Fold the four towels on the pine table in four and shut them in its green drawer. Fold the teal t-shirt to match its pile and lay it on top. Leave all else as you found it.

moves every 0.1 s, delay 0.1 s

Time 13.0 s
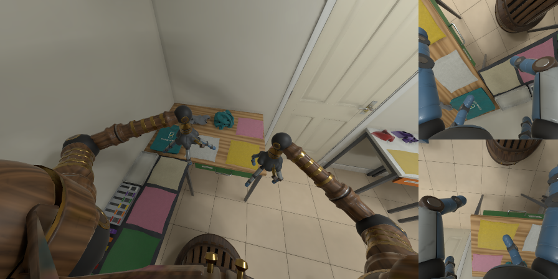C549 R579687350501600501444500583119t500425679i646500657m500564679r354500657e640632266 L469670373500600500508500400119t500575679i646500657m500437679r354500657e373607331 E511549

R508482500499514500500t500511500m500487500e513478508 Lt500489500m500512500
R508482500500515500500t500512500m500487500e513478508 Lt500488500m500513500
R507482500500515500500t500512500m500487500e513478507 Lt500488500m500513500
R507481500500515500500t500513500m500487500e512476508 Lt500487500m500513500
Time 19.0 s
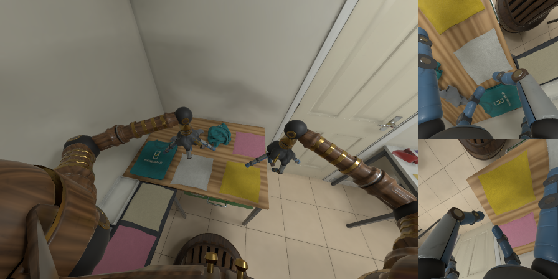C549 R586671351500600500493500600034t500473678i645500659m500526679r355500659e652613270 L469672373500600500508500400034t500527679i645500658m500474679r354500657e373609331 E511549

R500519499e499520502 L500519499e502520502
R500520499e499521502 L500520499e502521502
R500521498e499521502 L500521499e502522501
R500519498e499520502 L500519499e502520501
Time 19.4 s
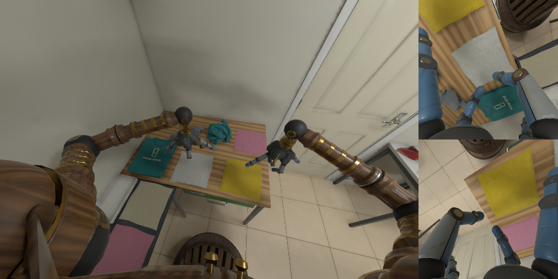C549 R586671351500600500493500600034t500473678i645500659m500526679r355500659e652613270 L469672373500600500508500400034t500527679i645500658m500474679r354500657e373609331 E511549

R500518499e499519502 L499518499e502519502
R499519499e499520503 L499519499e501520502
R499520499e499521503 L500520499e502521502
R500520499e499521502 L500520499e502521501
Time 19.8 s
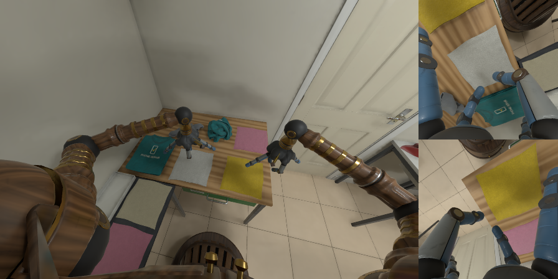C549 R586671351500600500493500600034t500473678i645500659m500526679r355500659e652613270 L469672373500600500508500400034t500527679i645500658m500474679r354500657e373609331 E511549

R500518499e499520502 L500518499e502520501
R500518499e499519503 L500518499e501519501
R499519499e499520503 L500519499e502520501
R499519499e499520502 L499519499e501520501
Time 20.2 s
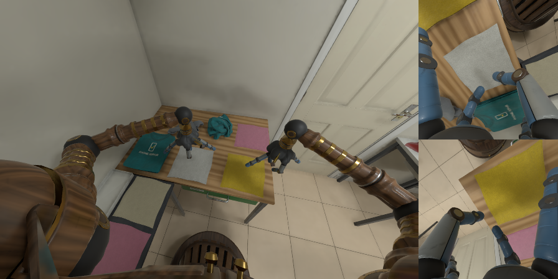C549 R586671351500600500493500600034t500473678i645500659m500526679r355500659e652613270 L469671374500600500508500400034t500527679i645500658m500474679r354500657e373609331 E511549

R500519499e499520502 L499519499e501520501
R500518499e499520502 L500519499e501520502
R500518499e499520502 L500519499e502520502
R500516499e500518503 L500516499e501518502
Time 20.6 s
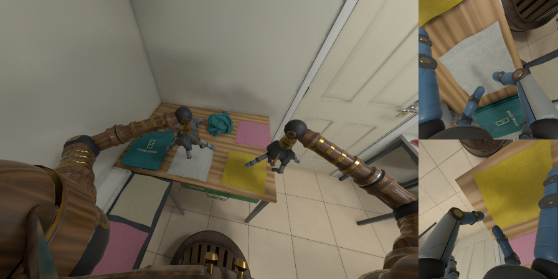C549 R586671351500600500493500600034t500473678i645500659m500526679r355500659e652613270 L469671374500600500508500400034t500527679i645500658m500474679r354500657e373609331 E511549

R500513499e500515503 L500512499e501516503
R499507499e499510503 L500507499e501510502
hold
hold
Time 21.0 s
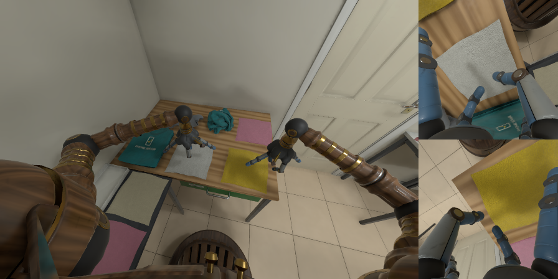C549 R586669351500600500493500600034t500473678i645500659m500526679r355500659e652611270 L469670374500600500508500400034t500527679i645500658m500474679r354500657e373607331 E511549

hold
hold
R501502503 L509502502
R502504508 L519504505
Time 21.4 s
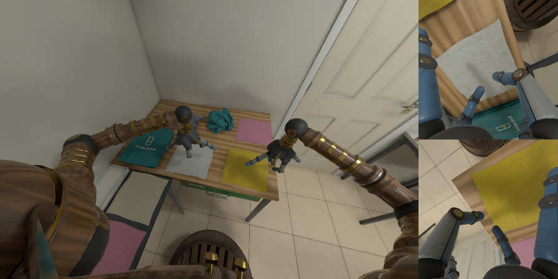C549 R586670351500600500493500600034t500473678i645500659m500526679r355500659e652611271 L469670374500600500508500400034t500527679i645500658m500474679r354500657e375607333 E511549

R503507513 L530506508
R503509516 L538508511
R504509517500501500500 L542509513e539502524
R504508517 L542509513501501500500e539501522
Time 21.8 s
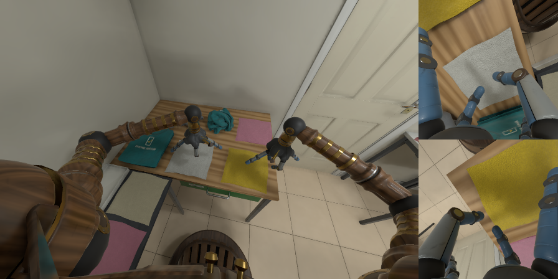C549 R588673357500600500493500600034t500473678i645500659m500526679r355500659e649612275 L483673378500600499508499400034t500527679i645500658m500474679r354500657e389609341 E511549

R503508517 L541508512e538501519
R502508517 L542508512e540501517
R503508517 L542508512e541501516
R504509517 L541509512501501499500e541501514
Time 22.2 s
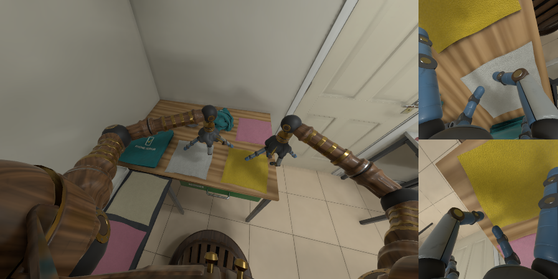C549 R589677365500600499493501600034t500473678i645500659m500526679r355500659e647612279 L502677384499600499507499400034t500527679i645500658m500474679r354500657e407609349 E511549

R503509517501501500500 L541509513e542501512
R503508517 L541508513e543500510
R503509517 L540509512e543499508
R503510516 L539510512e542499506
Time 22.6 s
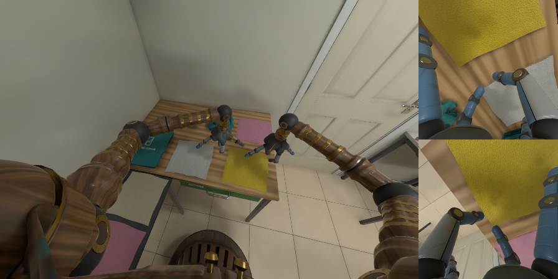C549 R591681373500600499494501600034t500473678i645500659m500526679r355500659e644612284 L520681389499600499506499400034t500527679i645500658m500474679r354500657e425608354 E511549

R502514514 L534514510501501499500
R501518511 L527519508
R500521506 L515521505
R499519501e494507502 L504519501
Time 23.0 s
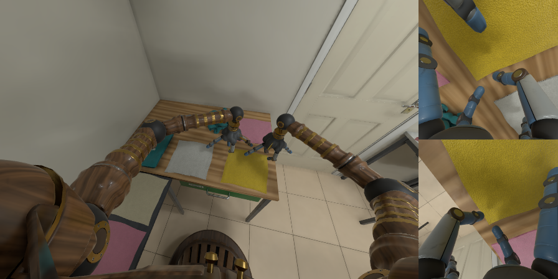C549 R592689379500600499494501600034t500473678i645500659m500527679r355500659e640614287 L534689394499600499505499400034t500527679i645500658m500474679r354500657e439610354 E511549

R499511499e497503502 L498511500
L498503499
hold
hold
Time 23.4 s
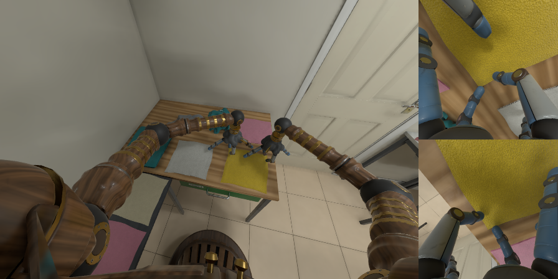C549 R592693379500600500494500600034t500473678i645500659m500527679r355500659e640615286 L535693394500600500505500400034t500527679i645500658m500474679r354500657e439612353 E511549

hold
hold
R498499500 L498499500
R498498500 L497499500
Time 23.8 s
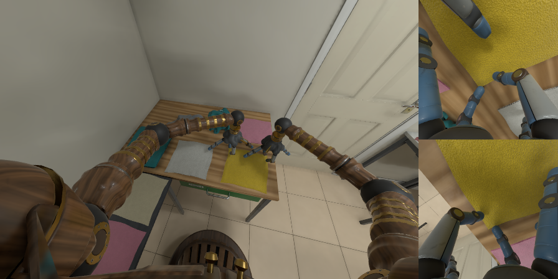C549 R592693379500600500494500600034t500473678i645500659m500527679r355500659e640615286 L535693394500600500505500400034t500527679i645500658m500474679r354500657e439612353 E511549

hold
hold
hold
R499502499 L500503499
R499506499 L501506499
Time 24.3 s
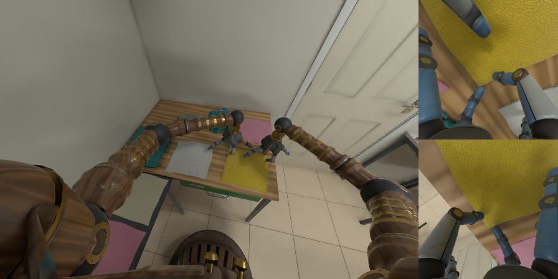C549 R592693379500600500494500600034t500473678i645500659m500527679r355500659e640615287 L534694394500600500505500400034t500527679i645500658m500474679r354500657e439612353 E511549

R499507499 L502507498
R499506499 L502506498
hold
hold
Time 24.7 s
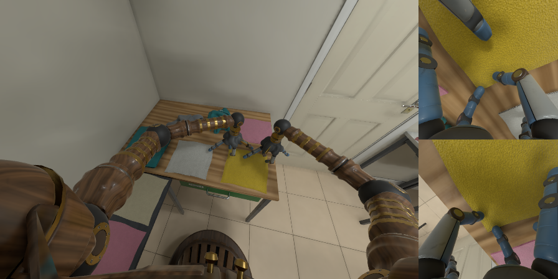C549 R592696379500600500494500600034t500473678i645500659m500527679r355500659e639617286 L535696394500600500505500400034t500527679i645500658m500474679r354500657e440613353 E511549

hold
hold
R499501500 L499501500m500499500
R499502500 L499502499
R499501499 L499502499
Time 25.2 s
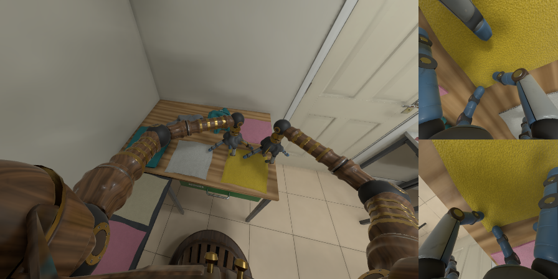C549 R592697379500600500494500600033t500473678i645500659m500526679r355500659e639617286 L535697394500600500505500400033t500527679i645500658m500474679r354500657e440613353 E511549

Rt500500501
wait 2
R499502499 L499502499
R499503499t500499500 L499503499m501498501
Rm500501500 L499503499
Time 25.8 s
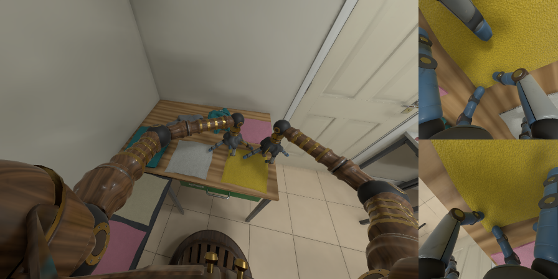C549 R592697380500600500494500600033t500474679i645500659m500526679r355500659e639617287 L536697394500600500505500400033t500527679i645500658m500474678r354500657e440614353 E511549

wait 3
Rt500502501m500499501r499500499 Lt500497500m501501501
R499501499t500504501m500496501 L499502499t500495500m500504501
Rt500504500
R499502500500501500500t500506500m500495500 Lt500495500m500505500
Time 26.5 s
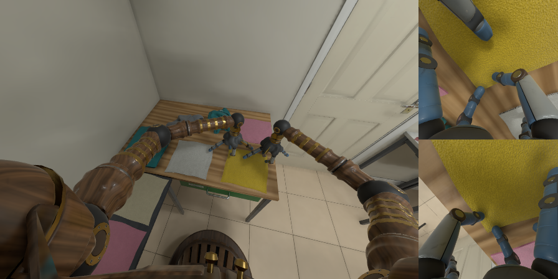C549 R592697380500600500494500600028t500477679i645500659m500524679r356500659e639617287 L536697394500600500505500400028t500523679i645500658m500476679r354500657e440614353 E511549

Rt500505500m500495500 Lt500495500m500505500
R499501499t500505500m500495500 Lt500495500m500504500
Rt500505500m500495500 Lt500495500m500504500
Rt500505500m500495500 Lt500495500m500504501
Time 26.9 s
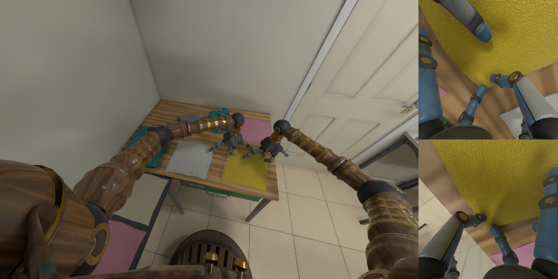C549 R592697380500600500495500600016t500483679i645500659m500518679r356500660e639617287 L536697394500600500505500400016t500518679i645500658m500482678r354500657e440614353 E511549

Rt500505500m500496500 Lt500495500
Rt500505500m500496500 Lt500495500m500504501
Rt500505500m500496500 Lt500495500m500504500
Rt500505500m500495500 Lt500495500m500505500
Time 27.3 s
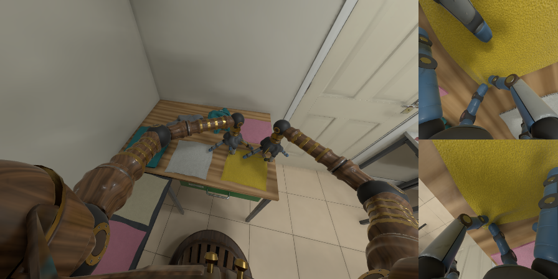C549 R592697380500600500495500600005t500489679i645500659m500514679r356500660e639617287 L536697394500600500505500400006t500512679i645500658m500487679r354500657e440614353 E511549

Rt500506500m500495500 Lt500494499m500505500
Rt500506497i501500499m500492496 Lt500497498m500502499
Rt500516490i498500502m500479487r501500501 Lt500488494i498500501m500514492r504500503
Rt500524484i494500505m500467477r505500504 Lt500480488i495500504m500526483r507500506
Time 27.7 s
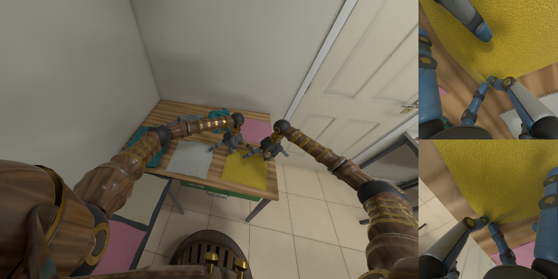C549 R592697380500600500495500600002t500491680i644500659m500513680r356500660e639617287 L536697394500600500505500400002t500511680i645500658m500489679r354500657e440614353 E511549

Rt500526483i491500507m500465476r509500507 Lt500474483i492500507m500533476r508500506
Ri490500507r509500507 Li493500506r508500506
Ri493500505m500466476r508500506 Li494500504r508500506
Rr508500505 Lt500476484i494500504m500532477r508500505
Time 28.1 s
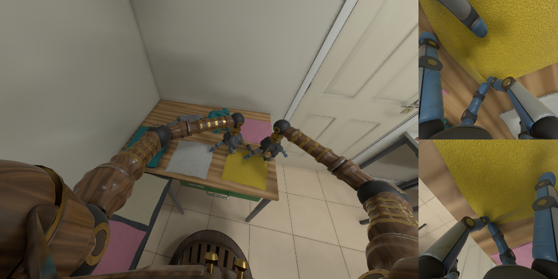C549 R592697380500600500495500600001t500491680i630500670m500511679r365500667e639617287 L536697394500600500505500400000t500509680i635500667m500490679r363500664e440614353 E511549

Ri501500499r508500505 Lr508500505
R499500498r507500504 L498501499r508500505
R499498497r507500504 L498498498i503500498r508500505e501497502
R499494497r506500503 L498495497r508500504e499495502
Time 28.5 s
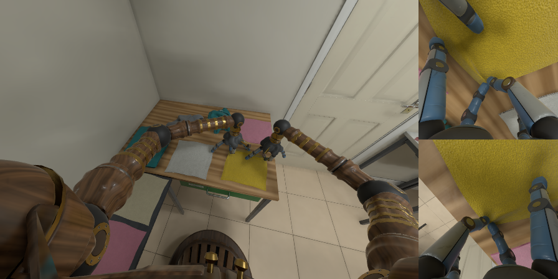C549 R592696379500600500495500600001t500491680i625500674m500511679r374500672e639617286 L536696394500600500505500400000t500509680i626500673m500490679r373500671e440613353 E511549

R498490496i504500497r506500503 L497491495r508500504
R498488495r505500502 L498488494i503500498r507500504
R498489495r505500502 L498489495r505500503
R498491496r504500502 L498491496r504500502
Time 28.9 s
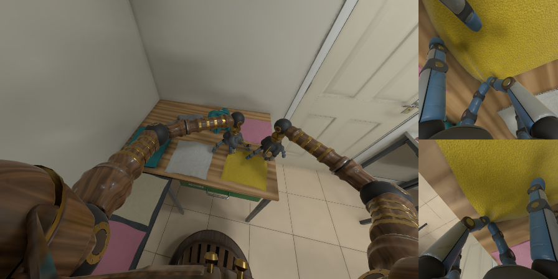C549 R591693378500600500495500600001t500491680i623500675m500511679r381500676e640616285 L535693392500600500505500400000t500509680i626500673m500490679r382500676e438612353 E511549

R498494497 L498494498
L499497499
Rr501500500
hold
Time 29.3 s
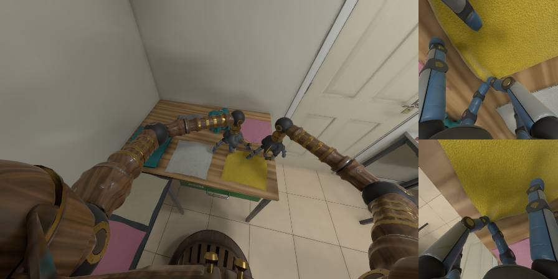C549 R591691377500600500495500600001t500491680i623500675m500511679r384500677e641616285 L535691392500600500505500400000t500509680i626500673m500490679r385500677e438611354 E511549

hold
hold
hold
hold
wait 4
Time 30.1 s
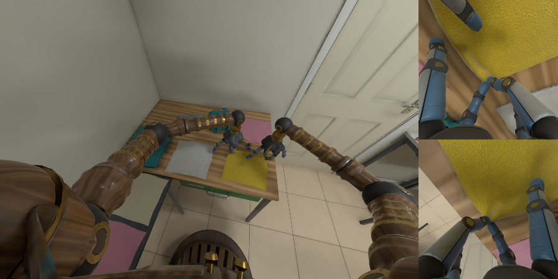C549 R591691377500600500495500600001t500491680i622500675m500511679r385500677e641616285 L535691392500600500505500400000t500509680i626500673m500490679r385500677e438611354 E511549

hold
hold
hold
hold
